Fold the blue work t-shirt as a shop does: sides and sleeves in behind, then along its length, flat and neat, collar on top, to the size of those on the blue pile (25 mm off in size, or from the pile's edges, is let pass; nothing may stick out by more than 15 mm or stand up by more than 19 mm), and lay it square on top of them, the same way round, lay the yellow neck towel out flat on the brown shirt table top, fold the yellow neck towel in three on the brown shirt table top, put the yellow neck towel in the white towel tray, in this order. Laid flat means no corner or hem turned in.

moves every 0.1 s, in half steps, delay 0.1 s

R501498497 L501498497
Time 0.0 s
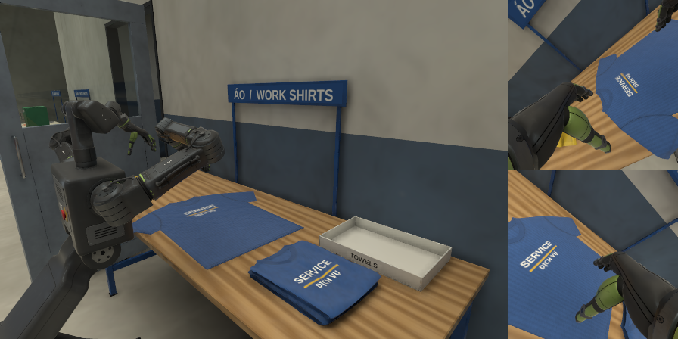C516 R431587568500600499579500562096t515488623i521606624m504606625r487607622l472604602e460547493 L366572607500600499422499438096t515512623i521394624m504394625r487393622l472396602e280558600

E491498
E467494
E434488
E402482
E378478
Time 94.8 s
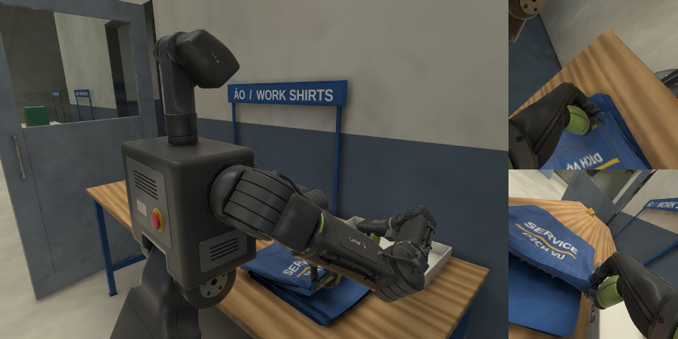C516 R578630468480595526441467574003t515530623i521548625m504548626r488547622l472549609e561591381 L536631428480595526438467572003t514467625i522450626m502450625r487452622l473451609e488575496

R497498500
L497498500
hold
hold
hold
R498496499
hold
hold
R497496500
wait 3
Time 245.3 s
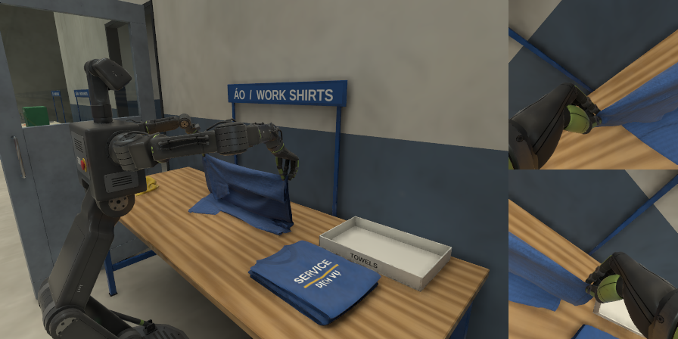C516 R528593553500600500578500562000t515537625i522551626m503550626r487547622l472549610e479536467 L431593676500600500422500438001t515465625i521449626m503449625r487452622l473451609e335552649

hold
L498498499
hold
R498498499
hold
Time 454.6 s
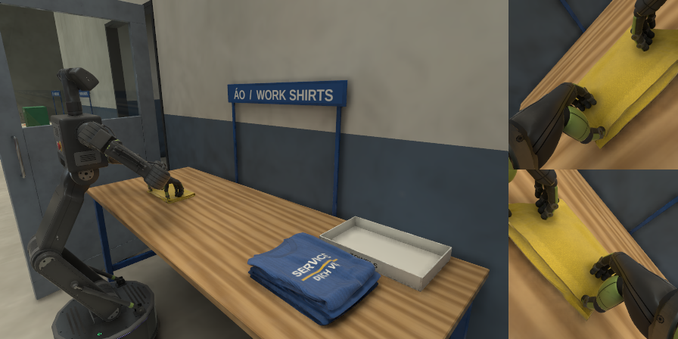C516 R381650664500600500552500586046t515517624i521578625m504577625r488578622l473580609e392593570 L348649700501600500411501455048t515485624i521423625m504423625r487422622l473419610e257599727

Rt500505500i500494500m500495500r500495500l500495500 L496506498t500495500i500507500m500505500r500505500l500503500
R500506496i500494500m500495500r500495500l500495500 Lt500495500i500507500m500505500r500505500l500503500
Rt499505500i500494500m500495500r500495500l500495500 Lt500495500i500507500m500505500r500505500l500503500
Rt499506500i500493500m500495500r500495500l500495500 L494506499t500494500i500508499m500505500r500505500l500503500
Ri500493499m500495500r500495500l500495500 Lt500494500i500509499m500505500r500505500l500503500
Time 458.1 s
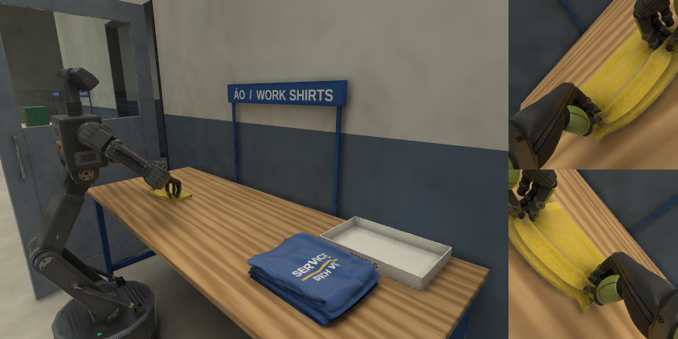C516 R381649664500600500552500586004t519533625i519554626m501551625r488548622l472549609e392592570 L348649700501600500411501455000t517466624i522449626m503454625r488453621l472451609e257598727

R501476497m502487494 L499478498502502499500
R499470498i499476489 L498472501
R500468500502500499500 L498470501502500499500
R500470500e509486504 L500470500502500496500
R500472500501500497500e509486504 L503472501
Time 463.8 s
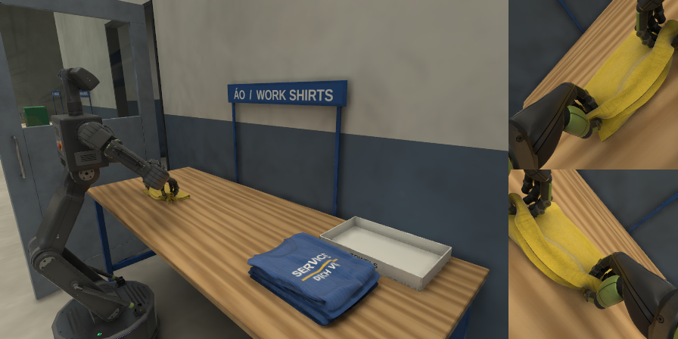C516 R376645658500600500553500585027t515528624i521570626m504571625r488566622l473567609e392592566 L342645696500600500410500455022t515470624i521434625m504432625r487437622l472435610e254597727

R500448500t500501500m500499500l500499500 L502448499t500515501i500488501m500490501r500486500l500488500
R502454499r500498500 L500454500t500513500r500486500l501488500
R502462499t500497500i500499500m500499500r500502500l500502500 L500462500l500492499e513484513
R500476500t500487500i500509500m500509500r500514500l500514500 L500476500
Rm500509500l500514500
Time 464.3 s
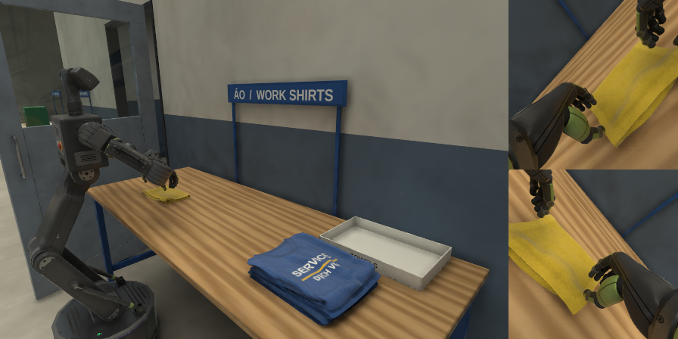C516 R377633658500600500553500585028t515527624i521569626m504570625r488566622l472568609e395588567 L342633697500600500411501455047t515484624i521422626m504422626r487422622l473421609e257594730

hold
hold
R499500503 L499500498500498500500t500502501i500498500m500498500r500498500l500498500
R501500506t500488500i500511500m500512500r500512500l501508500 L499500498500496500500t500514501i500486500m500486500r500486500l500487499
R503502508500502500500t500482500i500518500m500518500r500517500l501514498 L499502498500494500500t500518500i500482500m500482500r500483500l500484497
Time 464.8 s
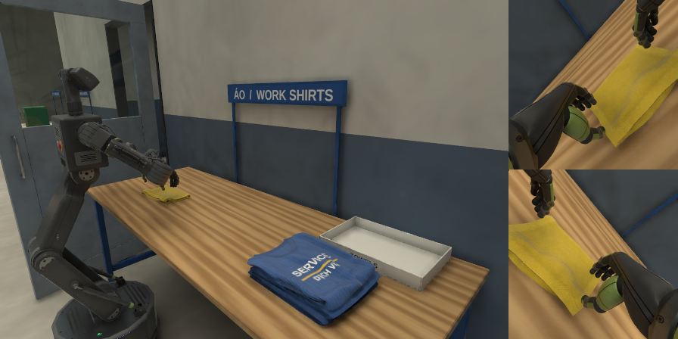C516 R377633659500600500553500585048t515515624i521579626m504579625r488579622l472581609e395587568 L342633697500600500411500455051t515486625i521421626m504420626r487420622l472418609e257594730

R503502508500504500500r500516500 L501502497500494500500r500486500
R503504508l500506498e502500511 L499504498500496500500t500507499
R501506506500502500500l499504498e503498508 L499506498500496500500
R500508504 L499510498500496500500
R499510503502502499500 L499512498
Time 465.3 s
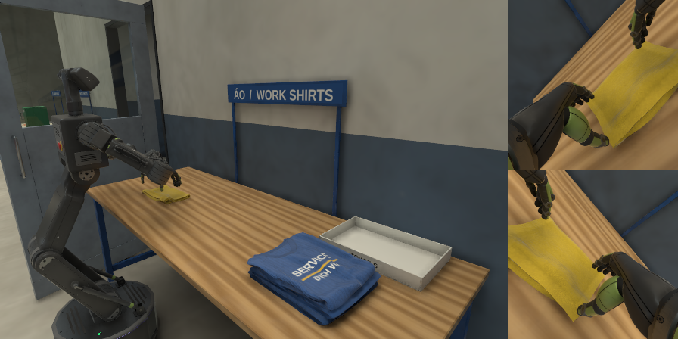C516 R378635661500600500555500584084t515498624i521596626m504596625r487597622l473596606e395588570 L343634696500600500413500450084t515503624i521404626m504404626r487403622l473405607e258595729

R498514501l500501500 L497512499500498500500
R498514501500502500500 L497514499
R499516503 L499516498500498500500
R499518503 L499518498500496500500
R500518500 L499516498
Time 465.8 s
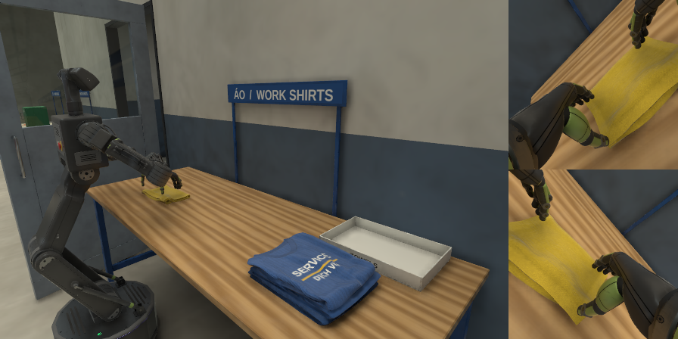C516 R378639662500600500556500583084t515497624i521596626m504596625r487597622l472597606e394590571 L342639696500600500414500449084t515503624i521404626m504404626r487403622l473405607e257597728

R499514498 L499514498
R499512498 L499512498
R499514498 L497514499
R499518498 L498518501
R497522499 L498522501
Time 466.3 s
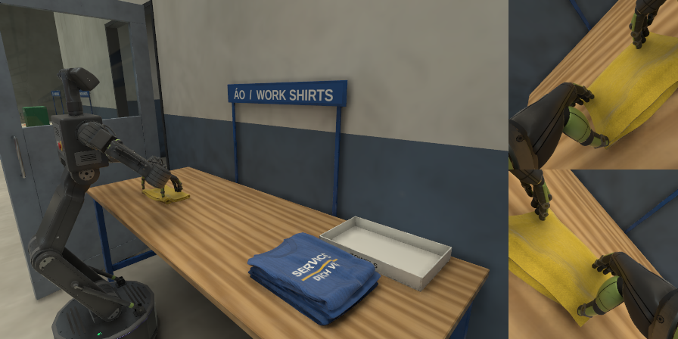C516 R378644662500600500556500583084t515497624i521596626m504596625r487597622l472597606e393592570 L342643696500600500415500448084t515503624i521404626m504403626r487403622l473405607e256598727

R499524498 L499522498
R499524498 L499522498
R499518498 L499518498
R499516498500502500500 L499514498
L499508498
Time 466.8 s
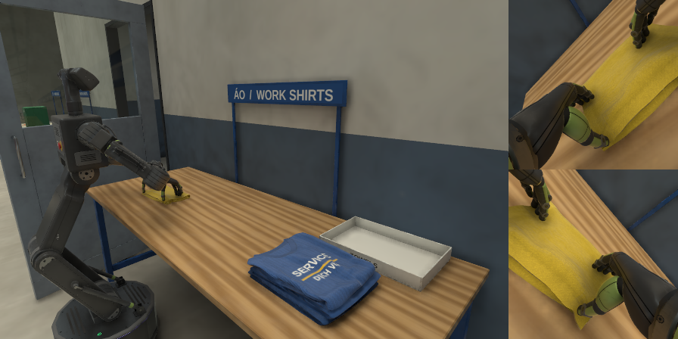C516 R378649662500600500556500583084t515498624i521596626m504596625r487597622l472597606e391594570 L342649697500600500415500448085t515503624i521404626m504404626r487403622l473405607e255600725

hold
Rt500499500 Li501500499
hold
Rt500505500i500496499m500495500r500496500l500496502 Lt500493501i501504500m500505500r501504500l500505502
Ri500496500 Li500507500
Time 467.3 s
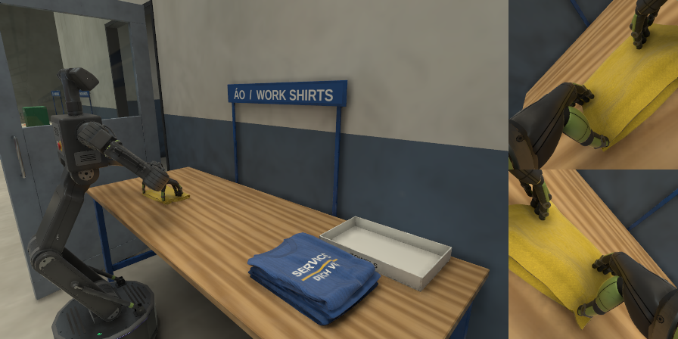C516 R378650662500600500557500582084t515497624i521596626m504596625r487597622l472597606e391594570 L343649697501600500415501448085t515503624i521404625m504404625r487404622l473405607e255600725

Ri500495500m500495500r500496500l500496502 Lt500494500m500505500r500504500l500505502
Rt500506500i500494500m500495500r500496500l500496502 Lt500496500i500506500m500505500r500504500l500505501
Rt500506500m500495500r500496500l500495501 Lt500496499i500507500m500505500r500504500
Rt500506500i500494500m500495500r500496500l500495501 Lt500495500i500507500m500505500r500504500l500503500
Rt500506500i500493500m500495500r500495500l500494500 Lt500494500i500507500m500505500r500504500l500503500
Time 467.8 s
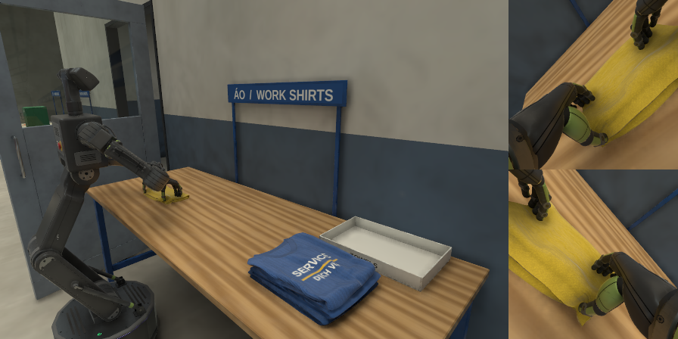C516 R378650663500600500557500582072t515503624i521590625m504590625r488591622l472589609e391594570 L343649697501600500415501448072t515497624i521411625m504410625r488410622l473414610e255600725

Rt500506500m500495500l500494500 Lt500493501i500507501m500505501r500504500l500504500
R498504497t500506500i500494500m500495500r500495500l500495500 Li500507501m500505501r500504500
Rt500507501i499494501m500495501r500495500l500495500 Lt500495500m500505500r500505500l500503500
Ri499494501m500495501r500495500l500495500 Lm500505500r500505500l500503500
Rt500506500m500495500r500495500l500495500 Lt500497500i500504500m500505500r500505500l500503500
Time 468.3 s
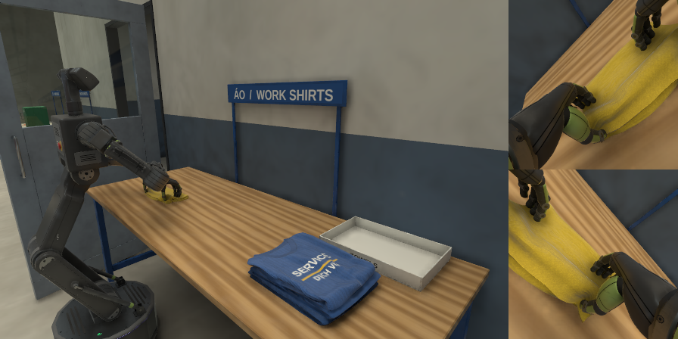C516 R378650663500600500556500583061t515508624i521584626m504584625r488584622l472580609e391594570 L343649696501600500415501448059t515490625i521417626m504416625r488416622l473419610e255600725

Rm500495500r500495500l500495500 Lt500496500i500504500m500505500r500505500l500503500
Ri500496500m500495500r500495500l500495500 Lt500495500i500504500m500505500r500505500l500503500
Rt501505500m500495500r500495500l500495500 Li500505500m499505500r500505500l500503500
Rt501505500i500495499m500495500r500495500l500495500 Lt501495500i499505500m499505500r500505500l500503500
Rt500505500i500495499m500495500r500495500l500495500 Lt501495500i499506500m499505500r500505500l500503500
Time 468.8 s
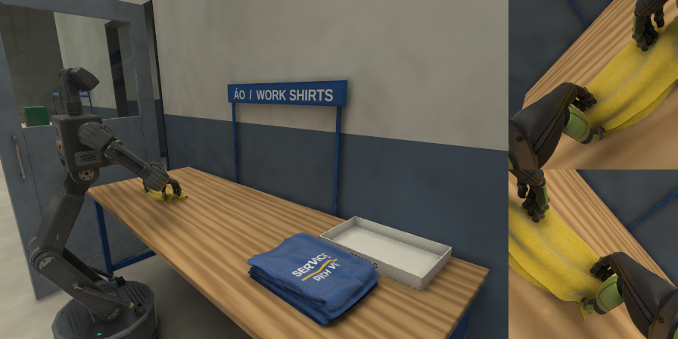C516 R378650663500600501556499583052t515513624i521580626m504579625r488577622l472572609e391594570 L343649696501600500415501448051t514486624i522421626m504421625r488423622l473424610e255600725

Rt500505500i500494500m500495500r500494500l500495500 Li500506499m500499500r500506500l500503500
Rt500505500m499495500r500494500l500495500 Lt500495500i500506499r500506500l500504500
Rt500505500i499495500m499495500r500494500l500495500 Lt500495500i500506500r500506500
Rt500505500i499494500m500495500r500494500l500495500 Lt500495500r500506500l500504500
Rt500505500i499494500m500495500r500494500l500495500 Lt500495500i500505500r500506499l500505500
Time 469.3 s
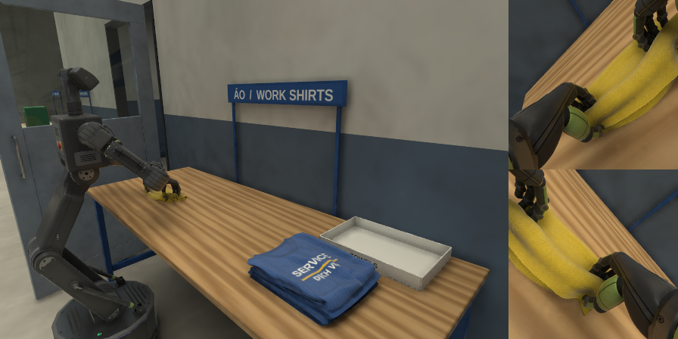C516 R378650663500600501556499583042t515517624i521575626m504573625r488569622l472564609e391594570 L343649696501600500415501448043t515481625i521425626m504422625r488431622l473429610e255600725

Rt500506500i500494500m500495500r500494499l501495500 Lt500494500i500507500r500506499l500505500
Rt500501500i500493500m500495500r500494499l501495500 Li500508500r500506500l500506500
Ri500492500m500494500r500494499l500495500 Lt500494499i499503499r500505500l500506500
Ri499492500m500494500r500495500l500495500 Lt500493500r500506500l500506500
Ri499491499m500494500r500495500l500495500 Lr500507499l500506500
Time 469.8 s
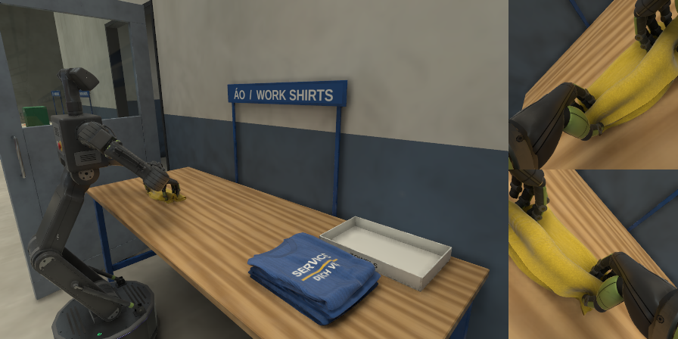C516 R378650663500600501556499583035t515518625i522568627m504568626r487561622l472556609e391594570 L343649696501600500415501448037t515477625i522427626m504422625r487438622l472438610e255600725

Ri500490499m500494500r500495500l500495500 Lt500494500r500507499l500506500
Ri500490499m500493499r500494500l500495500 Lt500492499i500501500r500507499l500506500
Ri500491499m500493499r500494499 Lt500492499r500507499l500506500
Rm500493499r500493499 Lr501502499l500506499
Ri499497499m500494500r500493499 Lt500492498i500504499m500501500r501491499l499499500
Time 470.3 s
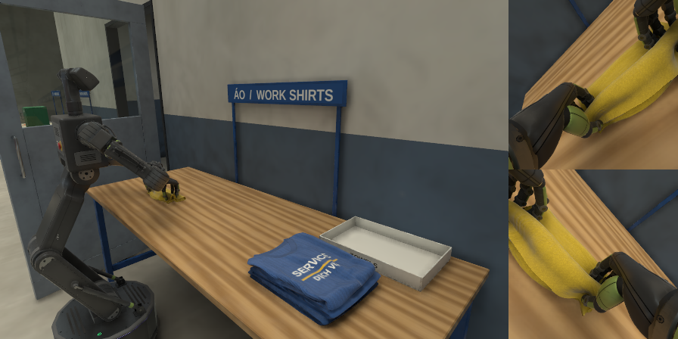C516 R378649663500600501556499583027t515517625i522560627m504560626r487555622l472550609e391594570 L343649696501600500415501448033t515472625i521426626m504422625r487443623l472447610e255600725

Rm500494500r500494500 Lt502478493i499512498m500505500r501488499l501480500
Rm500494500r501494499 Lt504466485i499519495m500509498
Ri500498499m500493499 Lt504466483i499520494m500510498l501486499
Rt500520497i500490497m500495497r501499499l500502500 Li499519494m500509498r500504499l501497499
Rt502535491i499483494m500492495 Lt503474487
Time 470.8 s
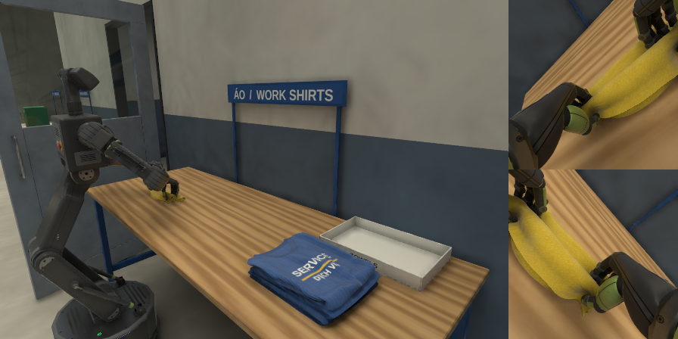C516 R378649663500600501556499583024t516517625i521557626m504554627r487549622l472549609e391594570 L343649696501600500415501448014t516458621i521431624m505427624r488431622l472429609e255600725

Rt503544484i499478491m501489494r500499499l500501500 Li499519495l500501500
Rt503539484m501488494r500497500l500499500 Lt503474486m500507499r500504499l500501500
Rt503538484i499478490m501487494l500498500 Ll500502500
Ri501478490m500487494 Lt503473485i499520494m500508498r500504499
R502506496t503539483i500477490m500486494r501493497 L497504502
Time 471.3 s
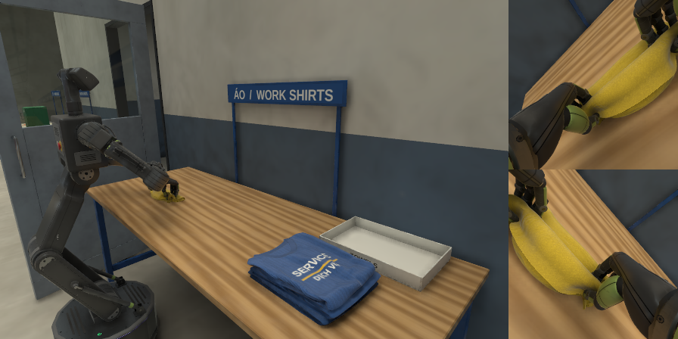C516 R378650663500600500556500583011t517527624i520553625m505553625r487550623l472549609e391594570 L343649696501600500415501448013t516457622i521431625m505428624r487435621l473431609e255600725

R503506498t503540483i498477490m500486494 Li499520494
R503506498i498476490m501486494 L499504503
R503506501t503542482m500486494 L500504504
R504506500t503543482i497476489 L501504506r501503499
R504508500t503545481i497477488 L504504507
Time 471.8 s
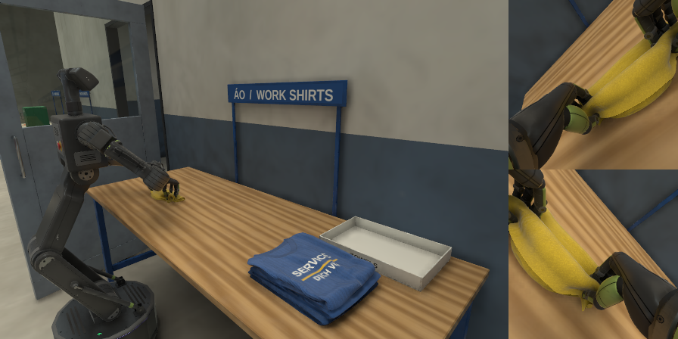C516 R378649663500600500556500583009t518525625i521550625m503548626r487546622l472549609e391594571 L343649696501600500414500448012t516457622i521432625m505429624r487435621l473432609e256600725

R506508501 Li499520494
R507508503t503546480 L503504508
R507508503r501497498 L503504508
R507506503 L504504507l500501500
R507506503 L504504507
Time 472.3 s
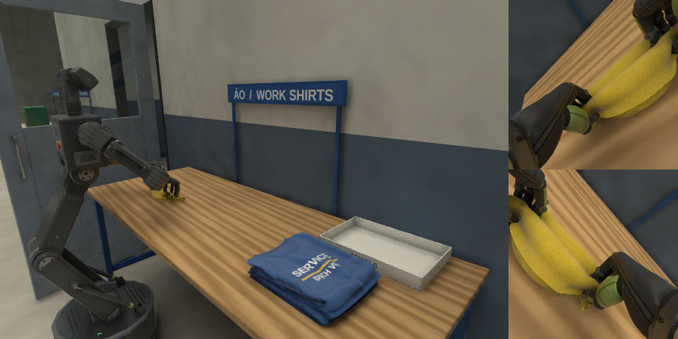C516 R379649664500600500556500583009t518525625i522550626m504548626r488545621l472549609e391594571 L344649697501600500414500448012t516457622i521432625m505429624r488436621l473432609e256600725

R507508503 L504504507
R507508503 L504504507
R508506505 L503504505
R508506505 L503504505m500508498
R507508503 L504504507
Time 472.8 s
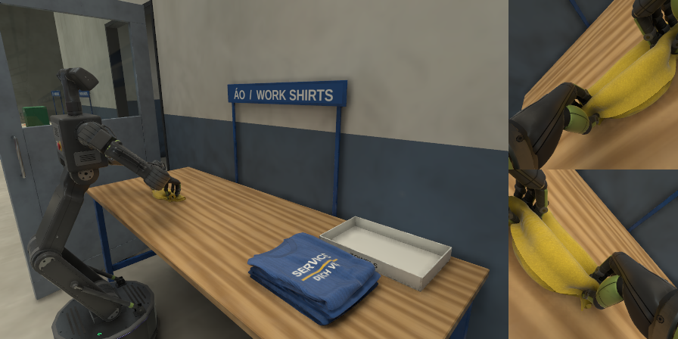C516 R380649665500600500556500583009t518525625i522550626m504548626r488545621l472549609e391594572 L346649698501600500415500448012t516457622i521432625m504429624r488436621l472432609e257600725

R507508503 L504504507
R507506503 L504504507
R507506503e502496503 L506504506
R505508504e502498503 L506504506t504472485
R505508504e502500503 L505502504
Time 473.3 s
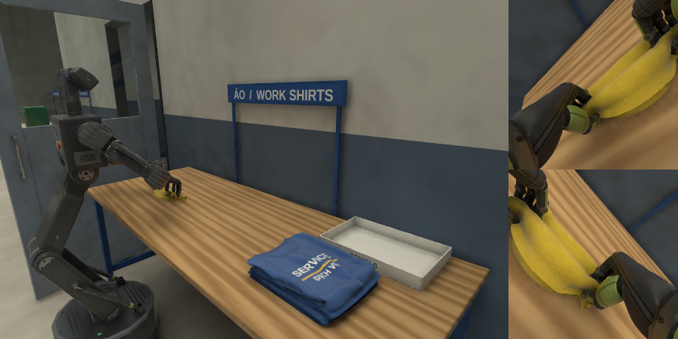C516 R381649666500600500556500583009t518525625i522550626m504548626r488545621l472549609e391594573 L347649699500600500415500448012t516458622i521432625m504430624r488436621l472432609e258600725

R505506504 L505502504
R507506503 L505504504
R507506503 L503504505
R505506504 L503504505e505494504
R505506504 L505504504
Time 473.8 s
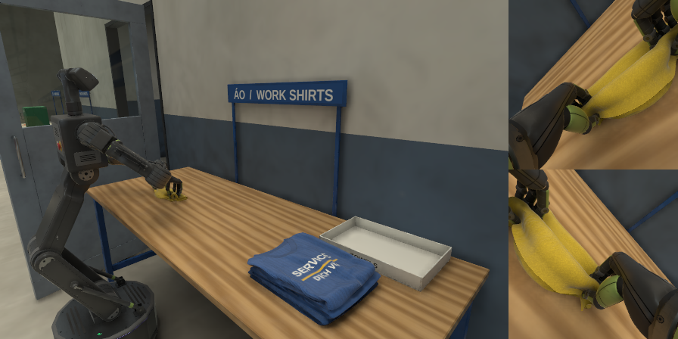C516 R382649667500600500556500583009t518525625i522550626m504548626r488545621l472549609e392593574 L348649700500600500415500448012t516458622i521432625m504430624r488436621l472432609e259600725

R505506504 L505504504
R505506504 L505504504
R505506504 L505502504
R505506504
L502504503
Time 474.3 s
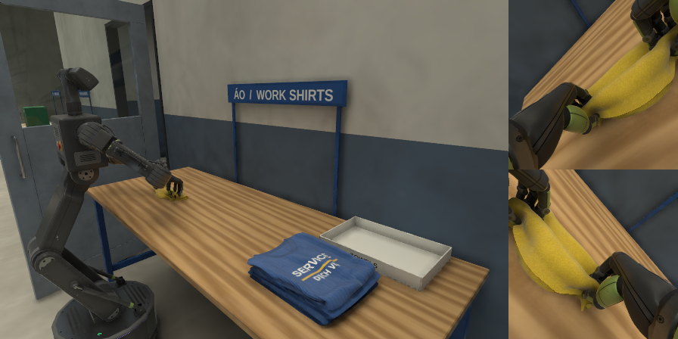C516 R383649668500600500556500583009t518525625i522550626m504548626r488545621l472549609e392593575 L349649701500600500415500448012t516458622i521432625m504430624r488436621l472432609e260599726

hold
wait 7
R502504499 L498500501
R502498499 L498496501
R503490498502502499500 L498490501502500499500
R503482501502502496500m501488493 L498482501
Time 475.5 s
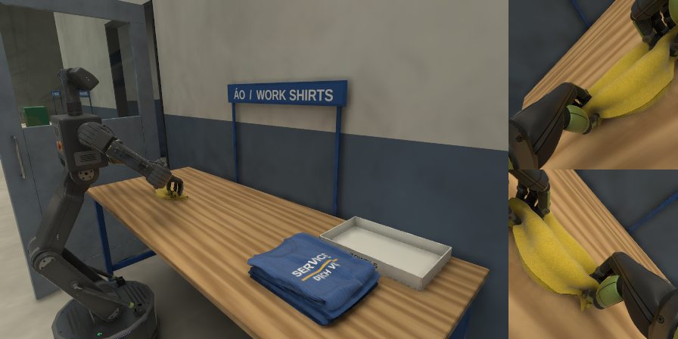C516 R383649669500600500556500583009t518525625i522550626m504548626r488545621l472549609e392593575 L349649701500600500415500448012t516458622i521432625m504430624r488436621l472432609e260599726

R500474500502502496500 L499476498502502499500
R500468500 L498472497503502498500
R502466499503502498500 L496470498502502496500
R501466502502502496500 L497470499i500521493
R501468502502502496500 L500470500503502498500
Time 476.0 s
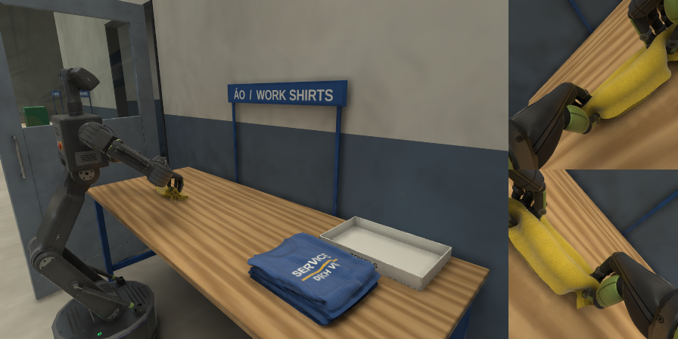C516 R384643669502600502558497582009t518526625i522551626m505549626r488545621l472549609e393592575 L349643701502600502414503449011t516457622i521432625m504430624r488436621l472432609e260598727

R501470502504500495500 L501472502505502497500
R504474500504498495500 L503474501504502495500l500501500
R504476500504498495500 L501476502504502495500
R503480501 L501480502502502496500
R500486500 L501486502
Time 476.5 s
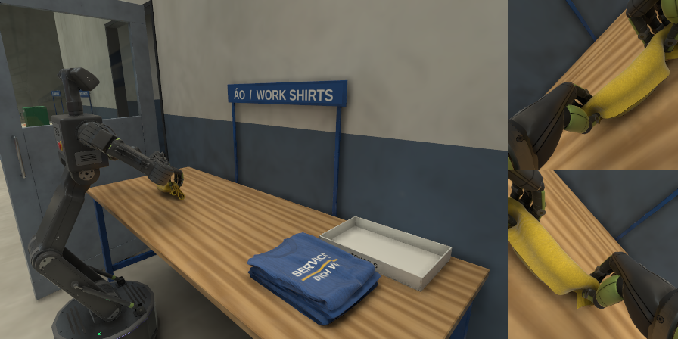C516 R385636670506600505557493582009t518526625i522551626m506549626r488545621l472549609e394590575 L350636702506600505413507451011t517457622i522432625m505430624r488436621l472433609e260596729

R500492500
hold
R499498498502500499500 L499498498502500499500
hold
hold
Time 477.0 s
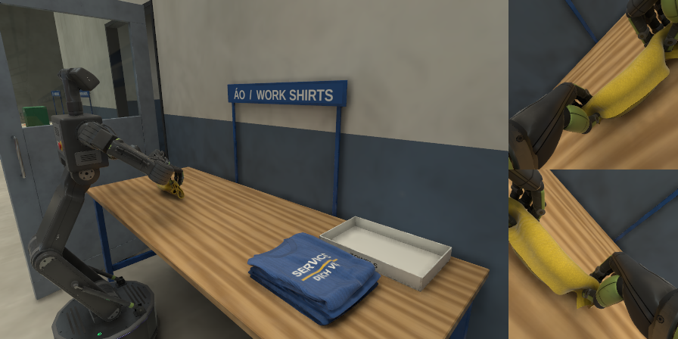C516 R385634670506600505557492582009t518526625i522551626m506549626r488545621l472549609e395589575 L350635702507600506413509451011t517457622i522432625m505430624r488436621l472433609e260596729

hold
R499492498 L502492499
R502484499501500497500 L502484499501500497500
R506472499504500495500 L506474499504500495500e509490506
R508464497506500494500 L509466499504502495500
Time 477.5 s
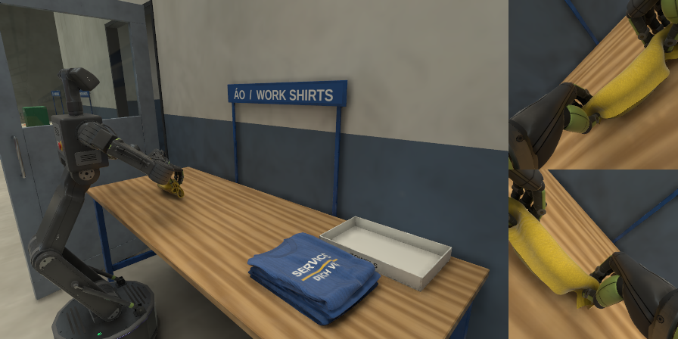C516 R386632670508600506557491582009t518527625i522552626m506549626r488545621l472549609e395589575 L351633702508600506413510451011t517457622i522432625m505430624r488436621l472433609e260595729

R511460498506500494500e511480498 L513460499506502494500
R514458500505502492500 L517460501506500494500
R518460498505502492500 L519462500505500492500
R522462498506500491500 L522462501506502491500
R524462497507500493500 L525464499507502493500
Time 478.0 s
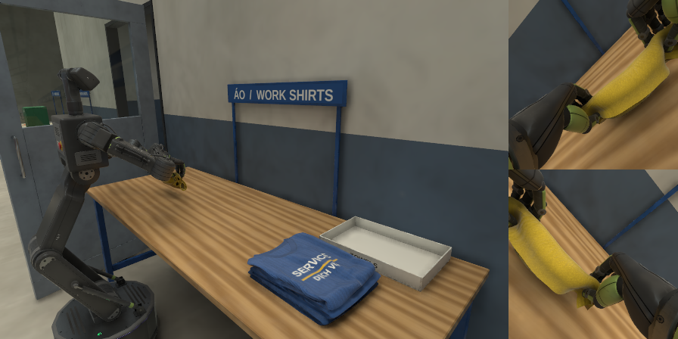C516 R390622670514598511557483580009t519527625i522552626m506550627r488545621l472549609e397584574 L356623703514598511413517453011t517457622i522432625m505430624r488436621l472433609e265593730

R525464499507502493500 L528464499507502493500
R528466496506502491500 L531466500506500491500
R531466497506502491500t502543481 L532468499506500491500
R534468498506502491500 L535470499506502491500t503473485
R536470497506500491500 L537472498506502491500
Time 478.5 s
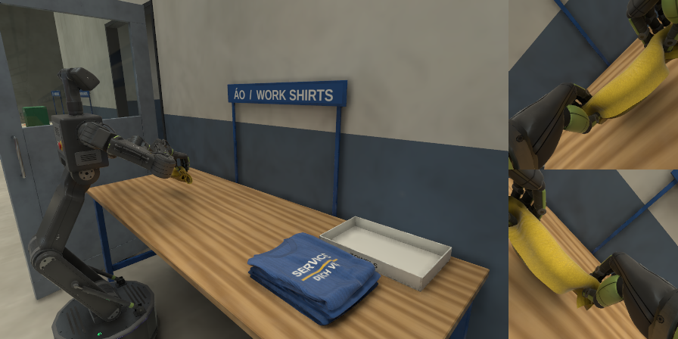C516 R399613670521596517556474578008t519528625i522553626m506550627r488545621l472549609e399581570 L365614703521596517414526455011t517456622i522431625m504430624r488436621l472433609e272592730

R538470497507500493500 L539474499506500491500i498521493
R540472496507502493500 L541476498507500493500e539492495
R539478495506502491500 L541478498507502493500e537490496
R536482497506500491500 L537482498505502492500e529494494
R527486498506500494500 L527486498503500493500
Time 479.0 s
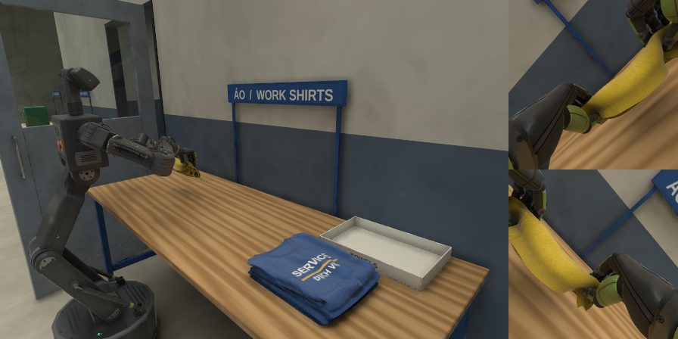C516 R410606670528594522555466576008t519528625i522553626m506551627r488545621l472549609e400577566 L377608703527594522416534458011t517456622i521431625m504430625r488436621l472433609e282591729

R516490499 L516490499504500495500
R506494499 L507494500
L500498500
hold
hold
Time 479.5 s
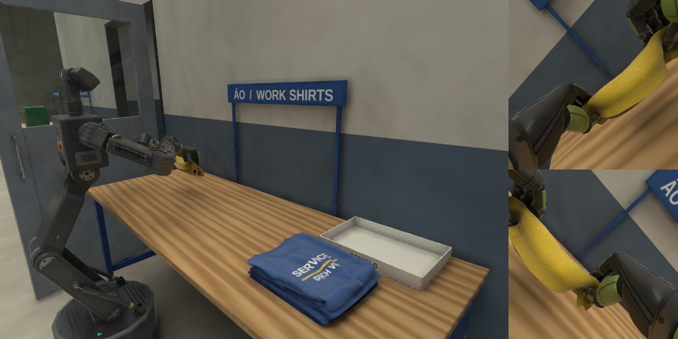C516 R414605669529593523554464576008t519529625i522553627m506551627r488545621l472549609e400576564 L380607703529593524417537459011t517456622i521431625m504430625r488436621l472433609e285591727

hold
hold
hold
hold
hold
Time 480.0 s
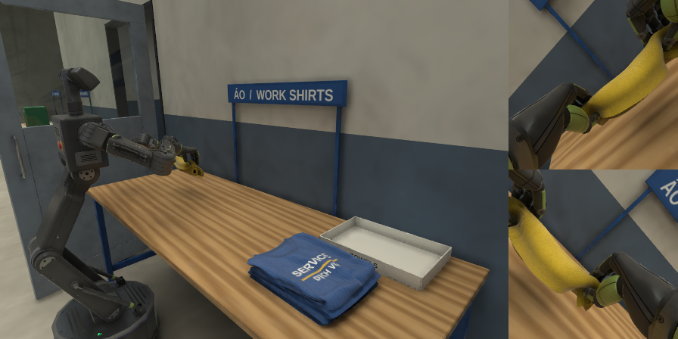C516 R414605669529593523554464576008t519529625i522553627m506551627r488545621l472549609e400576564 L380607703529593524417537459011t517456622i521431625m504430625r488436621l472433609e285591727

hold
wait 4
B500497500
B500494500
B500490500
B501486500
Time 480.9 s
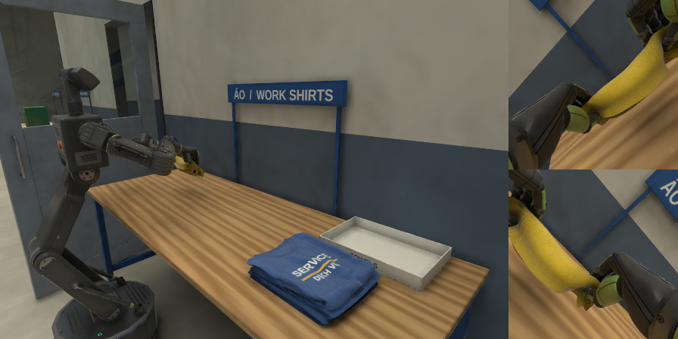C516 R414605669529593523554464576008t519529625i522553627m506551627r488545621l472549609e401576563 L381607703529593524417537459011t517456622i521431625m504430625r488436621l472433609e286591726

B501482500
B501479500
B501475500
B501472500
B501469500
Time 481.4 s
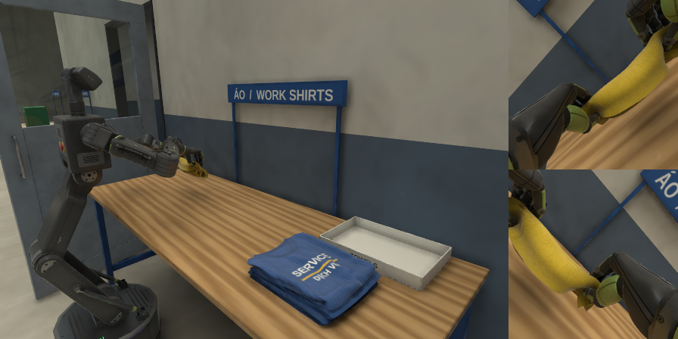C516 R421605661529593523554464576008t519529625i522553627m506551627r488545621l472549609e407576555 L388607695529593524417537459011t517456622i521431625m504430625r488436621l472433609e293591719

B501466500
B501462500
B501459500
B501457500
B502454500
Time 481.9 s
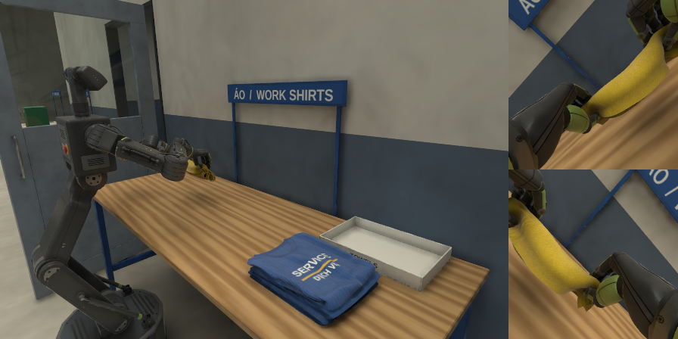C516 R433605646529593523554464576008t519529625i522553627m506551627r488545621l472549609e420576540 L400607680529593524417537459011t517456622i521431625m504430625r488436621l472433609e305591704

B502451500
B502448500
B502446500
B502444500
B502442501
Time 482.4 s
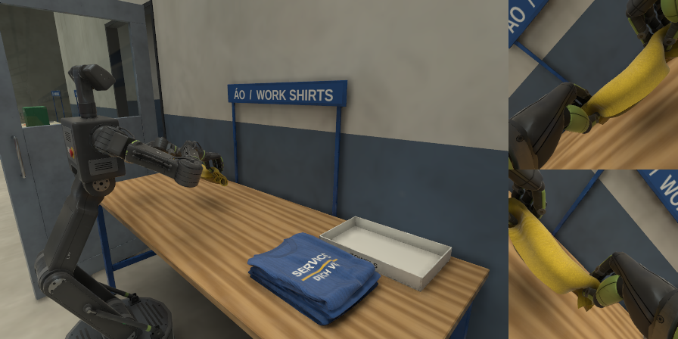C516 R451605626529593523554464576008t519529625i522553627m506551627r488545621l472549609e437576520 L418607659529593524417537459011t517456622i521431625m504430625r488436621l472433609e323591683

B502440501
B502439500
B502437500
B502436500
B502434500
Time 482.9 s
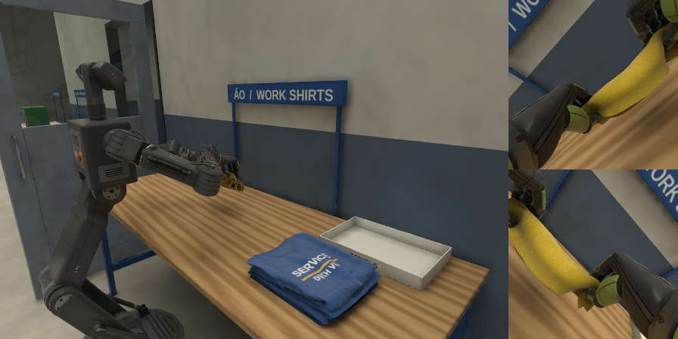C516 R472605600529593523554464576008t519529625i522553627m506551627r488545621l472549609e459576495 L439607634529593524417537459011t517456622i521431625m504430625r488436621l472433609e344591658

B502434500
B503433500
B503433500
B502433500
B502432500
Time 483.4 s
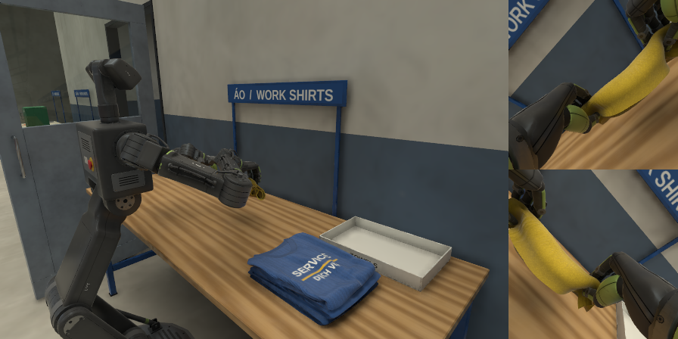C516 R496605573529593523554464576008t519529625i522553627m506551627r488545621l472549609e482576467 L463607606529593524417537459011t517456622i521431625m504430625r488436621l472433609e368591630

B502432500
B502433500
B502433500
B503434501
B503435501
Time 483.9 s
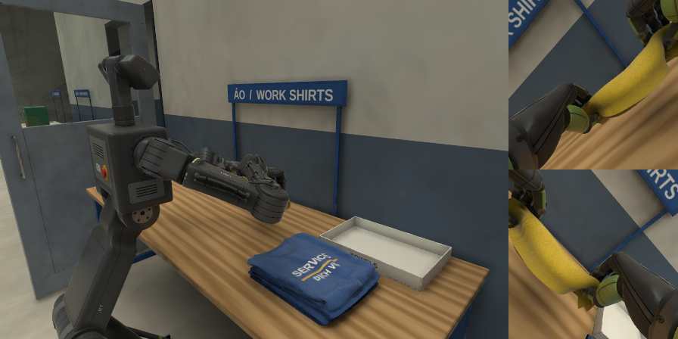C516 R520605544529593523554464576008t519529625i522553627m506551627r488545621l472549609e506576439 L486607578529593524417537459011t517456622i521431625m504430625r488436621l472433609e391591602

B502436500
B502437500
B502439500
B502440500
B502442500
